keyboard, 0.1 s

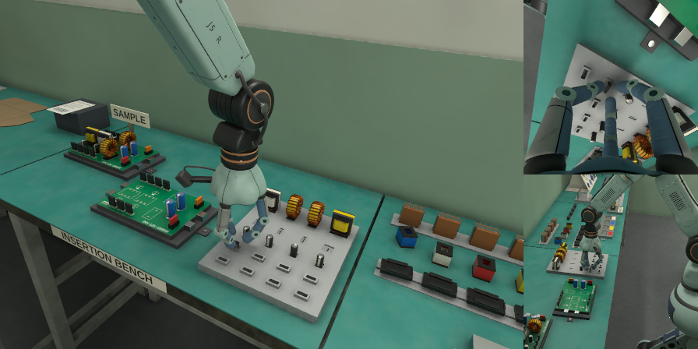R -22 405 500, 0 100 -1, 47 1 88, 21, tips 0 -19 147, 16 9 146, -16 9 147. Base. Camera 432, 3 48 88, 100 -6 0

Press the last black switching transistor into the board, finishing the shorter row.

> f2 q1
